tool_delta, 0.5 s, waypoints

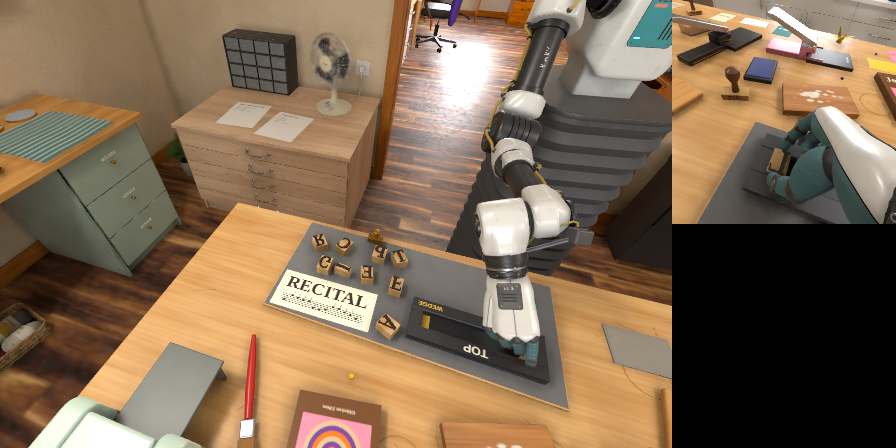R 340 517 233, 45 88 -15, -34 1 -94, 19, tips 15 23 124, 16 70 125, 6 45 63, -10 43 56, -22 42 51. Base. Camera 559, 2 70 71, 100 -2 0

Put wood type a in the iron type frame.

R502502469502492493512t500491500i500508500m500499508r500498507l500498506 B500500500
